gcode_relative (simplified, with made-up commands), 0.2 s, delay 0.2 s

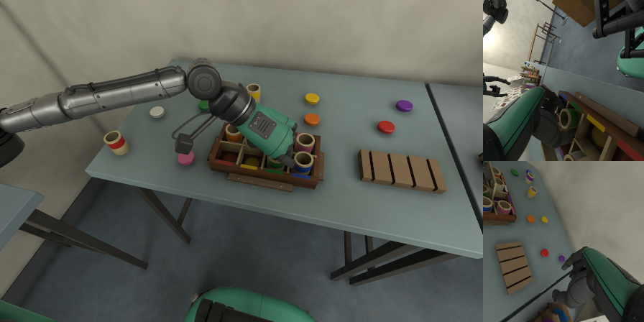R 518 -319 189, 9 -14 -99, 82 58 -1, 28, tips 15 17 124, 15 76 126, 7 44 74, -10 40 66, -21 39 60. L 442 32 56, 38 -18 -91, 43 90 0, 30, tips 14 -16 124, 15 -77 126, 7 -44 66, -10 -42 58, -21 -40 53. Base. Camera 158 20 429, 56 18 -81, 24 -97 -5

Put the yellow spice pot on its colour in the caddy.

T1 G91 G1 X0.0 Y0.0 Z0.0 A0.0 B0.0 C0.0 S28.3
T2 G91 G1 X0.3 Y0.0 Z14.6 A0.0 B0.0 C0.0 S30.4
T2 M100 (middle) -1.0 -0.1 2.0
T2 M100 (ring) 0.1 -0.3 1.4
T2 M100 (little) -0.4 0.1 1.0
